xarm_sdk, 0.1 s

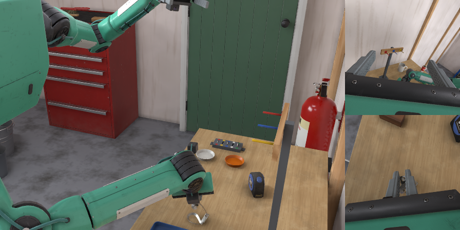R 581 178 889, -5 57 -82, 93 33 17, 12. L 458 433 1386, 72 -69 -7, -68 -72 15, 110. Camera 820 -635 1563, -32 84 -44, 93 36 1
right.set_servo_cartesian([581.0, 178.1, 889.1, 168.4, -32.9, 115.9])
right.set_gripper_position(94)
left.set_servo_cartesian([458.1, 432.9, 1385.8, 115.6, -80.6, 20.9])
left.set_gripper_position(850)

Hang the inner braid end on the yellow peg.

right.set_servo_cartesian([581.3, 174.7, 912.6, 158.0, -34.5, 118.7])
right.set_gripper_position(0)
left.set_servo_cartesian([458.1, 433.2, 1385.7, 115.7, -80.7, 20.7])
